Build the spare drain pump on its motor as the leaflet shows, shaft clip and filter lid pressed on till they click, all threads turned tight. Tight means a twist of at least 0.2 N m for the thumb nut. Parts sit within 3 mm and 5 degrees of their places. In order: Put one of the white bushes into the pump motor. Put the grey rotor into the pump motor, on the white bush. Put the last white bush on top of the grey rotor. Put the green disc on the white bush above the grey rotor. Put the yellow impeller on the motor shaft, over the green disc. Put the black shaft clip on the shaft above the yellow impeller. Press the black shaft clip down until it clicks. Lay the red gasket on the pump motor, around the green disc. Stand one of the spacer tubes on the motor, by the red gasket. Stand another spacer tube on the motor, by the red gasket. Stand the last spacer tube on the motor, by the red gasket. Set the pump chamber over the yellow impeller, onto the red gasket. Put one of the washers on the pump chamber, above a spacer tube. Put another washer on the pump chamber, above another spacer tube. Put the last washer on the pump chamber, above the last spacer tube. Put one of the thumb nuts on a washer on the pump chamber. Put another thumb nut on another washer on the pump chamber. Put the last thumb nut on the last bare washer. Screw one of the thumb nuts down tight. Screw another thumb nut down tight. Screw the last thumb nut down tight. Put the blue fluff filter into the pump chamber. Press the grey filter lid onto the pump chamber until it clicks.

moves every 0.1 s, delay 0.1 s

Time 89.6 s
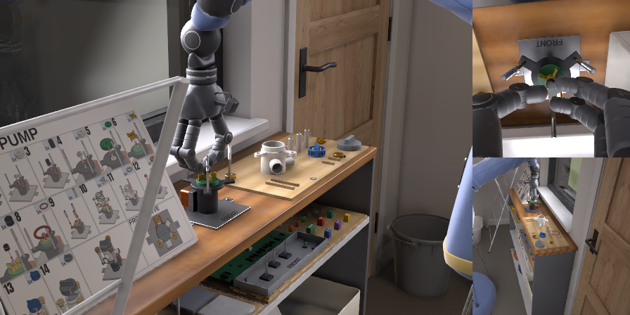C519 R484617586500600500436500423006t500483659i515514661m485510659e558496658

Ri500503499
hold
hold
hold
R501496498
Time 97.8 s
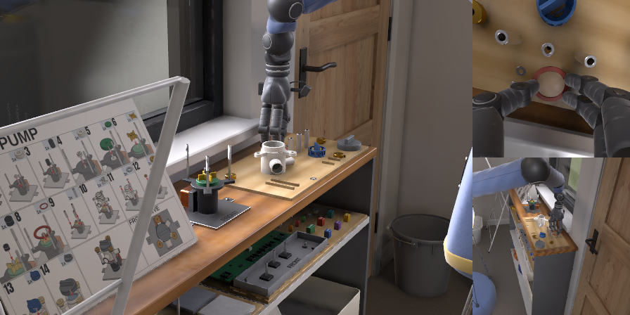C519 R526633684500600500465500406035t500471677i515529678m485529679e621507717

R500495499
R500493498
R501492498
R501490499
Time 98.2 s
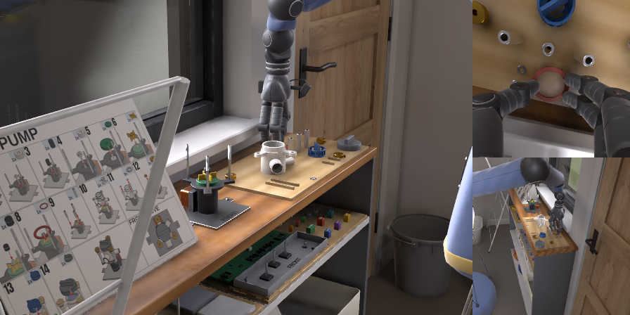C519 R526632684500600500465500406035t500471676i515528678m485529678e621507716

R500488499
R500489499
R500491498
R500494498
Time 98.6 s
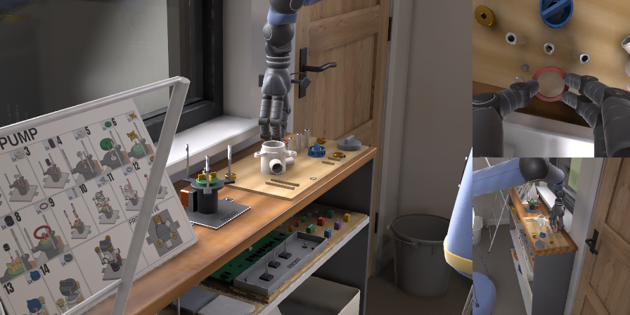C519 R526628684500600500465500406035t500471676i515528678m485529678e622505716

hold
hold
R500490498
R499479496e502490496
